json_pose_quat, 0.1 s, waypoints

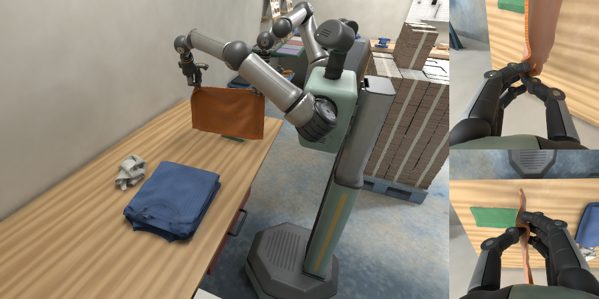R 351 -93 1182, -1 -1 -100, -5 100 -1, 0, tips 0 -6 143, 23 4 144, 0 11 147, -23 3 144. L 689 -69 1178, 2 -46 -89, -4 89 -46, 0, tips 0 4 143, 23 0 144, 0 -14 149, -23 0 143. Base. Camera 78 1070 1635, 30 -78 -55, -93 -38 3
{"right": {"position": [0.351, -0.093, 1.182], "rotation": [0.003, 0.026, -1.000, 0.004], "gripper": 0.000, "thumb": [0.000, -0.006, 0.143], "index": [0.023, 0.004, 0.144], "middle": [0.000, 0.011, 0.147], "ring": [-0.023, 0.003, 0.144]}, "left": {"position": [0.689, -0.069, 1.178], "rotation": [0.003, -0.024, 0.971, -0.237], "gripper": 0.000, "thumb": [0.000, 0.004, 0.143], "index": [0.023, 0.000, 0.144], "middle": [0.000, -0.014, 0.149], "ring": [-0.023, 0.000, 0.143]}, "base": [0.000, 0.000, 0.000]}

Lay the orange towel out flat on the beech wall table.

{"right": {"position": [0.352, -0.084, 1.156], "rotation": [0.004, 0.042, -0.999, 0.003], "thumb": [0.000, 0.001, 0.139], "middle": [0.000, 0.003, 0.144], "ring": [-0.023, 0.002, 0.144]}, "left": {"position": [0.689, -0.070, 1.152], "rotation": [0.010, -0.046, 0.970, -0.239], "thumb": [0.000, -0.004, 0.139], "index": [0.023, 0.001, 0.144], "middle": [0.000, 0.000, 0.143], "ring": [-0.023, -0.001, 0.143]}, "base": [-0.001, 0.000, 0.000]}
